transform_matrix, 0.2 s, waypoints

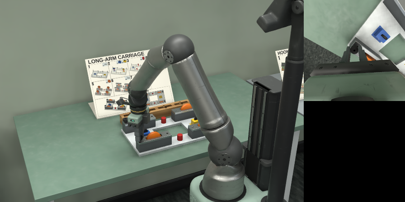R 203 -385 80, 0 0 -100, -74 -68 0, 24. Base. Camera 704 950 959, -35 -82 -45, -92 40 -3
matrix: 0.677 -0.736 0.000 0.203 -0.736 -0.677 0.000 -0.385 0.000 0.000 -1.000 0.080; gripper: 0.024
base: 0.000 0.000 0.000

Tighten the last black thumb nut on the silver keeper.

matrix: 0.394 -0.919 0.001 0.203 -0.919 -0.394 0.001 -0.385 0.000 -0.001 -1.000 0.080; gripper: 0.000
